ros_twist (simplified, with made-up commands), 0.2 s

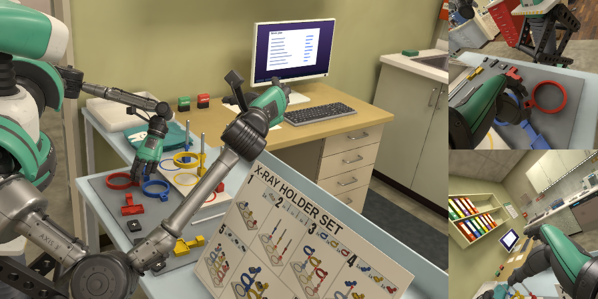R 559 -81 1291, -13 98 -16, 94 18 28, 96, tips 15 -12 123, 21 106 124, 4 106 125, -13 107 122, -28 104 102. L 325 308 865, -23 7 -97, 29 96 0, 25, tips 15 -27 124, 24 -67 125, 7 -67 125, -10 -40 66, -21 -39 60. Base. Camera 295 -970 1614, 21 87 -45, 98 -20 8

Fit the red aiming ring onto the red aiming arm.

right_twist: {linear: {x: 0.000, y: 0.000, z: 0.000}, angular: {x: 0.00, y: 0.00, z: 0.00}}
right_gripper: {position: 0.096}
right_thumb: {thumb_x: 0.000, thumb_y: 0.000, thumb_z: 0.000}
right_index: {index_x: 0.000, index_y: 0.000, index_z: 0.000}
right_middle: {middle_x: 0.000, middle_y: 0.000, middle_z: 0.000}
right_ring: {ring_x: 0.000, ring_y: 0.000, ring_z: 0.000}
right_little: {little_x: 0.000, little_y: 0.000, little_z: 0.000}
left_twist: {linear: {x: -0.002, y: 0.000, z: -0.057}, angular: {x: -0.04, y: 0.03, z: 0.00}}
left_gripper: {position: 0.024}
left_thumb: {thumb_x: -0.004, thumb_y: 0.003, thumb_z: 0.000}
left_index: {index_x: 0.000, index_y: 0.000, index_z: 0.000}
left_middle: {middle_x: 0.000, middle_y: 0.009, middle_z: 0.000}
left_ring: {ring_x: 0.000, ring_y: 0.000, ring_z: 0.000}
left_little: {little_x: 0.000, little_y: 0.000, little_z: 0.000}
cmd_vel: {linear: {x: 0.000, y: 0.000}, angular: {z: 0.00}}
